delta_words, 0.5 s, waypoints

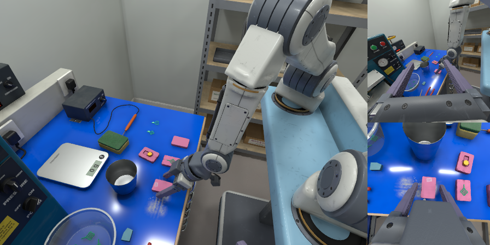R -25 561 304, -53 84 13, 23 0 97, 58. L 50 263 43, -37 23 90, 93 13 35, 80. Camera 1344, 5 69 73, 100 -7 0

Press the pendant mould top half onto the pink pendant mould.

R left 1 down 6 tipaway 0 L right 0
